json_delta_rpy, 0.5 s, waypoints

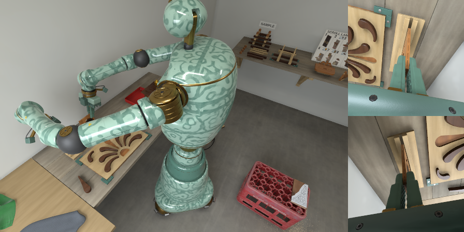R 523 148 952, 5 25 -97, -98 22 0, 5. L 559 318 951, -6 -26 -96, 98 -21 0, 5. Base. Camera -111 680 1667, 21 -68 -71, -94 -33 3

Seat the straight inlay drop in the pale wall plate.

{"right": {"position": {"x": -3.1, "y": -6.4, "z": 20.0}, "rotation": {"roll": -0.2, "pitch": 0.2, "yaw": 0.0}, "grip": 0.00}, "left": {"position": {"x": -4.7, "y": -1.6, "z": 20.0}, "rotation": {"roll": 0.1, "pitch": -0.1, "yaw": 0.0}, "grip": 0.00}, "base": {"forward": 0.1, "left": -0.2, "turn_left": 0.0}}
